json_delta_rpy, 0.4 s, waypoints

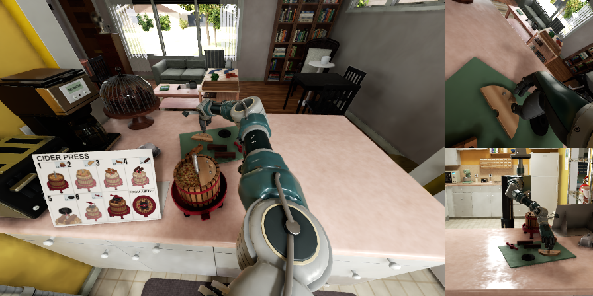R 567 -686 63, -1 0 -100, 67 -74 -1, 22, tips 15 29 124, 24 65 125, 7 65 125, -10 40 66, -21 39 59. Base. Head -61 41. Camera 95 -80 589, 37 -65 -67, -87 -49 0

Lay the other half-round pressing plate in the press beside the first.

{"arm": {"position": {"x": 1.6, "y": 0.1, "z": -22.7}, "rotation": {"roll": -0.4, "pitch": -0.2, "yaw": -0.5}, "grip": 0.13, "thumb": {"thumb_x": 0.0, "thumb_y": 4.0, "thumb_z": 0.0}, "index": {"index_x": 0.0, "index_y": -5.2, "index_z": 0.0}, "middle": {"middle_x": 0.0, "middle_y": -5.0, "middle_z": 0.0}, "ring": {"ring_x": 0.0, "ring_y": 0.0, "ring_z": -0.3}, "little": {"little_x": 0.5, "little_y": 0.0, "little_z": -0.8}}, "base": {"forward": 0.1, "left": 0.1, "turn_left": 0.0}}
